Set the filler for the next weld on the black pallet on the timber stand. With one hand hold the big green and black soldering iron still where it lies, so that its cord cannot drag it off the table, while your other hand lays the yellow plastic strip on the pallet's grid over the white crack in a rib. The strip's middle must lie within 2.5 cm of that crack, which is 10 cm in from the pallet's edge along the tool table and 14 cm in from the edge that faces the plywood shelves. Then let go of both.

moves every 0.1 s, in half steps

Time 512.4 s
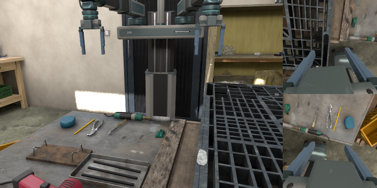C516 R442522488499600500401499514080e450459513 L566522463500600500401500513080e567459488

R500496502500500500476 L500496502500500500460
R501496504500498498500 L494496499500500500460
R503496506500494498500 L483496497498500498460
R504496512497490494500 L466496491496502499500
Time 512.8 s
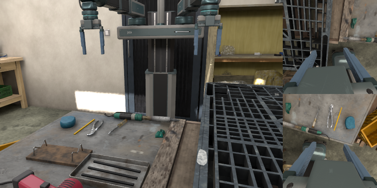C516 R443522489500600500401500512073e450459513 L565522462501600500401501513072e565459488

R509496517496484490500 L447496487493502497460
R510494521494476489500 L426496482489502498470
R514494522492470487500 L409494479488502498500
R516492526489468486500 L395494481487504496500
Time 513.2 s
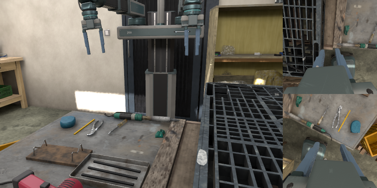C516 R446521493511599496401510491056e448459519 L546521457503600492401504514028e551459488

R517490528487464484500 L386492483487504496500
R517488528485462484500 L380492486486504498500
R519488527485464484500 L377492490484504501500
R521486527484464487500 L375490494484506503500
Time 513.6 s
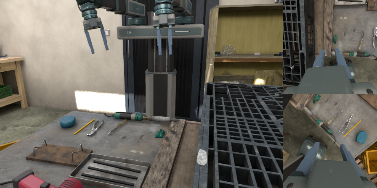C516 R449520499524597490409519462056e444459528 L519521454504598481402508517028e527459490

R521484527480464487500 L374490499486506502500
R520482525478464488500 L377488504486504502500
R518480525478464488500 L378488510487504504500
R520480525476466488500 L377488516487506504500
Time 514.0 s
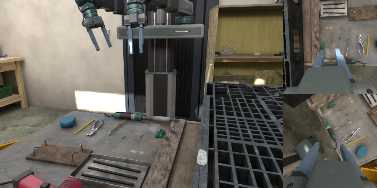C516 R453517503535592484423519439056e441459537 L494519455502596472402508520028e504459495

R520478523474468490500 L377488518487506504500
R520476523472468490500 L378486524487506506500
R520474523472468492500 L379484528487506508500
R518474521471470495500 L382484532487508508500
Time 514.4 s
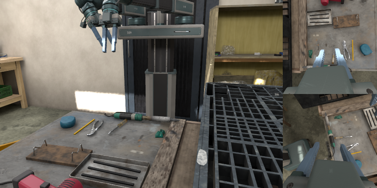C516 R457512509548584475445507417056e440459546 L463517460496592461403506524028e483459504

R518472521469470495500 L384486536487508508500
R517472519469472495500 L391486540489506508500
R515472518471476497500 L397486541491506510500
R513474516475480496500 L411486537493506507500
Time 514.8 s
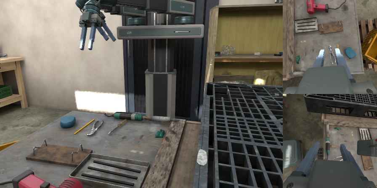C516 R461507512556576467462488408056e438459555 L439514468489588455404502529028e465459515

R512478514477482498500 L428488532493504507500
R512482510482486499500 L448490527495504507500
R507488507490492500500 L469492519
R505492505494496501500 L486494511
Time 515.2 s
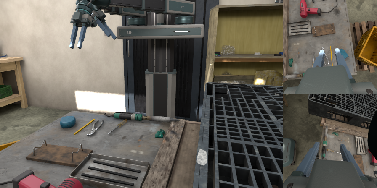C516 R462504514560571464470478407056e438459559 L429513473485587452405500531028e456459521

L495496505
R502496502500500500500
L502496502498500500500
hold
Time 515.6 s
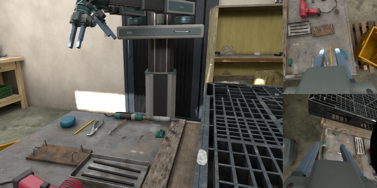C516 R462504514560571464471477407056e438459559 L428513473485587452405500531028e455459522

hold
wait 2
R503502504 L504500501
R503508504e500512500 L504508501e502512500
R502516502e500518500 L502516502e502518500
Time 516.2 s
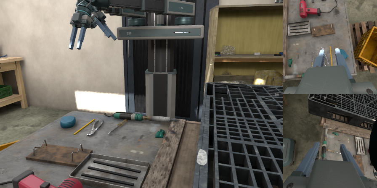C516 R462505514560571464471477407056e438460559 L428515473485586452405500531028e455460522

R502522502e500526498 L502522502e500526500
R504528501e500532500 L503528504e502532500
R504536501e502538500 L503536504e500538498
R502542502e502542498 L502542502e499542496
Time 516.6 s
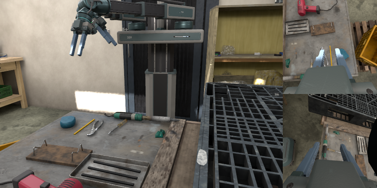C516 R462513514560571464471477407056e438467559 L428523473485586452405500531028e455467522

R502548502e502544498 L502548502e499544494
R502554502e506542497 L502554502e496542490
R502550502e504542497 L502552502e499542492
R502548502e502542500 L502550502e499542496
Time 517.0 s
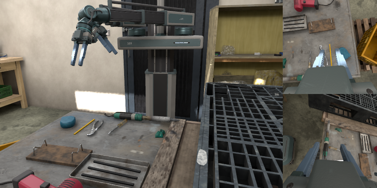C516 R462524514559573464471478407056e438477559 L428533473485587454405500531028e455477521

R501546504e500542500 L503546504e500542500
R503548504e500542500 L503548504e500542498
R502546502e500542500 L502548502e499542496
R502546502e500542498 L502548502e499542496
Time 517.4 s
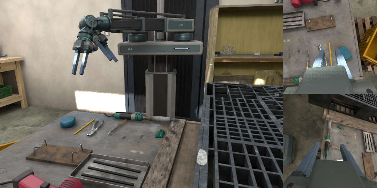C516 R462534514559573464471478407056e438487559 L428543473485587453405500531028e455487521

R502546502e500542500 L502548502e500542498
R502546502e500542498 L500548502e499542496
R502548502e502542498 L500550502e499542496
R502548502e502542498 L502550502e499542496
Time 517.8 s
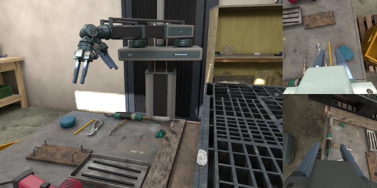C516 R462544514559573464471478407056e438497559 L428553473485587454405500531028e455497521

R502544502e500542500 L502546502e502542500
R502544502e500542500 L502546502e502542500
R502546502e500542500 L503548504e500542498
R502546502e500542500 L502548502e500542498
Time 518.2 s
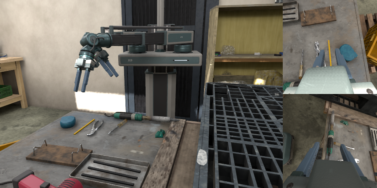C516 R462554514559572464471478407056e438507559 L428563473485587453405500531028e455507521

R502546502e500542500 L502548502e500542498
R502546502e500542500 L502548502e500542498
R502546502e500542500 L502546502e502542498
R502548502e500542500 L502548502e499542496
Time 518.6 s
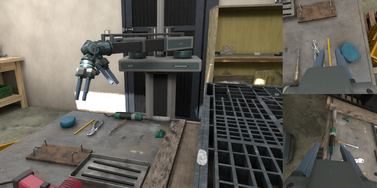C516 R462564514559572464471478407056e438517559 L428573473485587453405500531028e455517521

R502546502e500542500 L502548502e500542498
R500546502e500542500 L502548502e500542498
R500546502e500542500 L500548502e500542498
R502546502e502542500 L500548502e499542496
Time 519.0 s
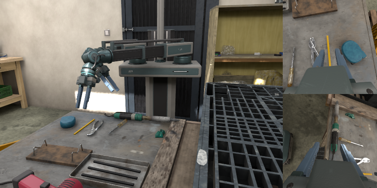C516 R462574514559572464471478407056e438527559 L428583473485587453405500531028e455527521

R502548502e502542500 L502548502e499542496
R502546502e500542500 L502548502e502542498
R502546502e500542500 L502548502e500542498
R502544502e500542500 L502546502e500542498
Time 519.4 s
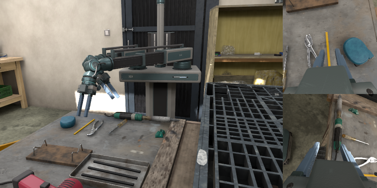C516 R462583514559572464471478407056e438537559 L428592473485587453405500531028e455537521

R502540502e498542500 L502540502e502542502
R502532502e496542503 L500534502e503542506
R500522502e496530501 L500524502e502530502
R502514502e498518500 L502514502e502518500
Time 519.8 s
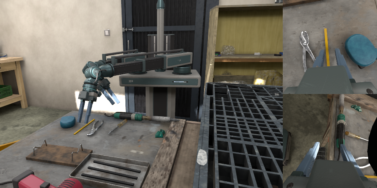C516 R462591514560571464471477407056e438546559 L428601473485586452405500531028e455546522

R502506502e500508500 L502504502e502508498
hold
hold
R502496502 L502498500502500500500
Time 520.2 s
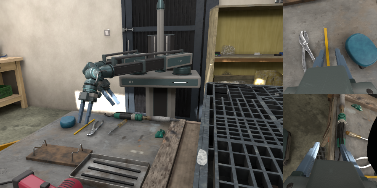C516 R462592514560571464471477407056e438547559 L428601473485586452405500531028e455547522

L504500499504500499500
L506502497506500499500
L508502497506500499500
L508502497506500499500
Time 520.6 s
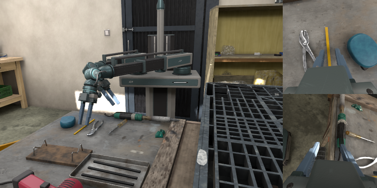C516 R462592514560571464471477407056e438547559 L429602472485588456405500531028e455547519

L508502497506500499500
L504502499506500499500
L502502502504500499500
L502500502504500497500
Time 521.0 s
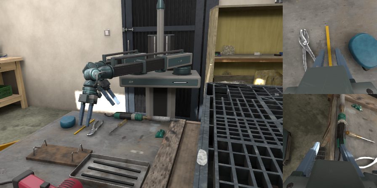C516 R462592514560571464471477407056e438547559 L430604472486590459405500531028e455547517

hold
L502496500
hold
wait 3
L502498502502500500500
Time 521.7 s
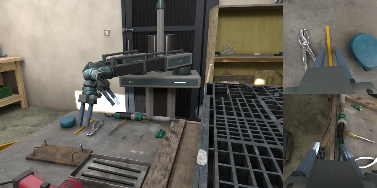C516 R462592514560571464471477407056e438547559 L430604472487591460405500531028e455547516

L502500502504500499500
L502500502504500499500
L500500502506500499500
L500500502506500499500
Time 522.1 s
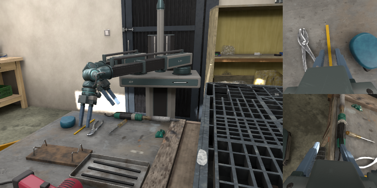C516 R462592514560571464471477407056e438547559 L430605472488592463405500531028e454547514

L502500502506500499500
L502496502498500500500
hold
hold
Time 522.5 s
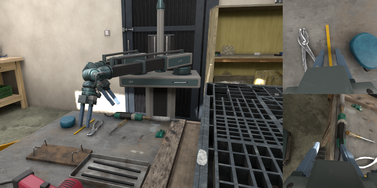C516 R462592514560571464471477407056e438547559 L430605472488592463405500531027e454547514

hold
hold
hold
L502496502500500500480
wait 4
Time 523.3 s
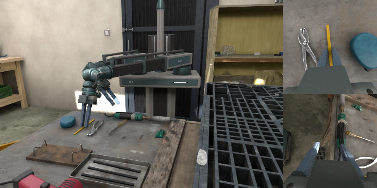C516 R462592514560571464471477407056e438547559 L430605472488592463405500531008e454547514

hold
L499494496498500502497
L498488488492500503500
L498480476483500505500
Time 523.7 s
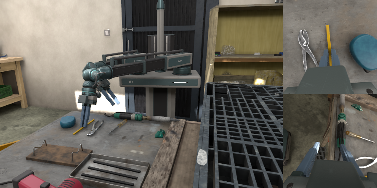C516 R462592514560571464471477407056e438547559 L429604471487591460405500531007e455547514

L496468466475500508500
L501458457467498512500
L508448452464498512500
R504496499 L520444452463496510500
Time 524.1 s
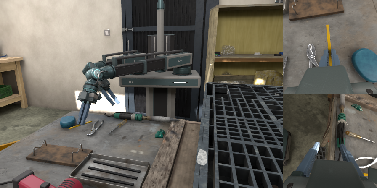C516 R462592514560571464471477407056e438547559 L429596461481578441405500530007e458547517

R507496495 L535444454465492510500
R512498486 L554446457469488509500
R516498477 L570454458475486506500
R519498470 L583462460481484505500
